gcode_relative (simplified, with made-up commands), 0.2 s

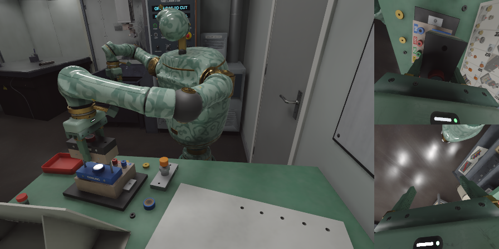R 295 -361 185, 0 0 -100, 0 100 0, 110. L 577 201 163, -1 0 -100, 82 57 -1, 56. Base. Camera 659 780 497, -54 -72 -44, -79 61 -2

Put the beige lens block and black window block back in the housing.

T2 G91 G1 X0.0 Y0.0 Z-7.0 A0.0 B0.0 C0.0 S45.8
